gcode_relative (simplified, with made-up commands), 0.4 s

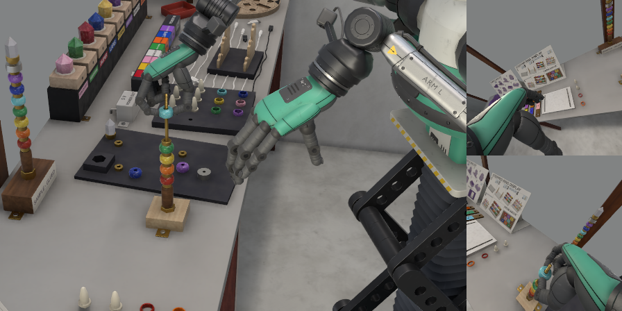R 526 -125 1039, 3 34 -94, 100 -6 1, 11, tips 18 28 107, 18 64 108, 6 45 63, -10 43 56, -22 42 51. L 432 250 1174, 0 0 -100, -100 0 0, 96, tips 15 12 123, 21 -106 124, 4 -106 125, -13 -107 122, -28 -104 102. Base. Camera 712 1075 1751, -21 -81 -55, -97 23 4

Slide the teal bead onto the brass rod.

T1 G91 G1 X-0.5 Y-0.4 Z-43.8 A0.0 B0.0 C0.0 S0.0
